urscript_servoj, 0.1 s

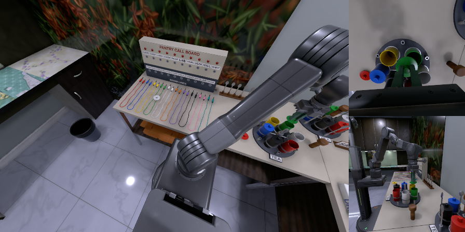R joints 42 52 58 0 70 -50, 481 -471 152, 0 1 -100, 14 -99 -1, 14. Torso joints 469. Base. Camera -102 24 699, 53 21 -82, 37 -93 0
servoj([0.7393, 0.9123, 1.0202, 0.0050, 1.2146, -0.8772])
rq_move(222)
set_torso([0.469])
set_base([0.000, 0.000, 0.0000])

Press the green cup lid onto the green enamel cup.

servoj([0.7584, 0.9562, 0.9580, 0.0027, 1.2278, -0.8955])
rq_move(235)
set_base([0.000, 0.000, -0.0001])
